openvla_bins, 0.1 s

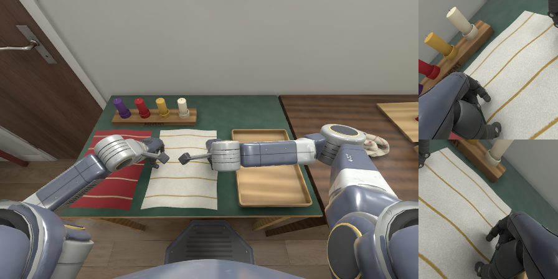R 11 81 600, 0 63 78, -12 -77 62, 25, tips 15 19 124, 15 74 125, 6 43 74, -10 40 66, -22 39 60. L -192 77 604, -1 63 78, -16 77 -62, 25, tips 15 -19 124, 15 -74 125, 7 -43 74, -10 -40 66, -22 -40 60. Base. Head 0 55. Camera 557, 0 -57 -82

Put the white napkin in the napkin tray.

128 130 128 128 128 128 66 128 128 128 128 128 128 128 128 128 128 128 128 128 128 128 128 130 128 128 128 128 66 128 128 128 128 128 128 128 128 128 128 128 128 128 128 128 128 128 128 128 128
